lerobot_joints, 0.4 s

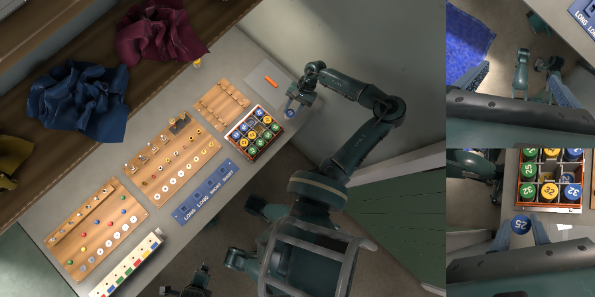R joints 54 120 -83 98 -43 77 -118, 193 -527 95, 7 54 -84, 99 -13 0, 35. L joints 113 59 -85 135 116 -99 78, 288 198 230, 0 0 -100, 0 -100 0, 110. Torso joints 278. Base. Camera 292 -33 1239, 9 -21 -97, -93 -38 0
{"right_j1.pos": 54.3, "right_j2.pos": 120.0, "right_j3.pos": -82.8, "right_j4.pos": 97.7, "right_j5.pos": -42.7, "right_j6.pos": 77.2, "right_j7.pos": -118.3, "right_grip.pos": 32, "left_j1.pos": 113.1, "left_j2.pos": 59.1, "left_j3.pos": -84.9, "left_j4.pos": 134.9, "left_j5.pos": 116.4, "left_j6.pos": -98.6, "left_j7.pos": 78.4, "left_grip.pos": 100, "t1.pos": 277.9, "forward.pos": 0.0, "left.pos": 0.0, "turn_left.pos": 0.0}

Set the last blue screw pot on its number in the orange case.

{"right_j1.pos": 51.7, "right_j2.pos": 109.2, "right_j3.pos": -68.7, "right_j4.pos": 97.0, "right_j5.pos": -48.5, "right_j6.pos": 85.1, "right_j7.pos": -113.4, "right_grip.pos": 26, "left_j1.pos": 113.1, "left_j2.pos": 59.1, "left_j3.pos": -84.9, "left_j4.pos": 134.9, "left_j5.pos": 116.4, "left_j6.pos": -98.6, "left_j7.pos": 78.4, "left_grip.pos": 100, "t1.pos": 277.9, "forward.pos": 0.0, "left.pos": 0.0, "turn_left.pos": 0.0}
